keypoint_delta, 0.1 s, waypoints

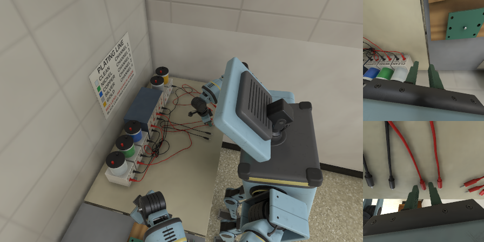R 195 1085 893, 42 91 7, -16 0 99, 26. L -160 888 287, -35 90 25, -58 0 -82, 26. Base. Camera 1109, 1 77 64, 100 -1 0

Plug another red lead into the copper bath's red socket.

R504509500501501501499501500 L500500500500500500500500500 B500500500
